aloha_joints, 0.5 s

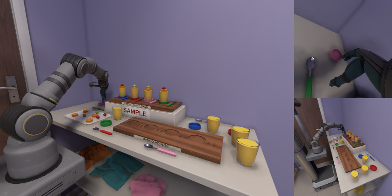R joints -4 42 28 68 -7 39 -21, 591 263 54, 0 -1 -100, 71 70 0, 73, tips 13 -3 104, 20 82 105, 5 82 105. Torso joints 439. Base. Camera -90 -529 283, 84 51 -21, 52 -86 0
[-0.076, 0.732, 0.487, 1.187, -0.114, 0.678, -0.361, 0.90, 0.013, -0.003, 0.104, 0.020, 0.082, 0.105, 0.005, 0.082, 0.105, 0.439, 0.000, 0.000, 0.000]

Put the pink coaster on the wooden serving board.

[-0.077, 0.735, 0.487, 1.183, -0.115, 0.680, -0.362, 0.90, 0.013, -0.003, 0.104, 0.020, 0.082, 0.105, 0.005, 0.083, 0.105, 0.439, 0.010, 0.021, -0.004]
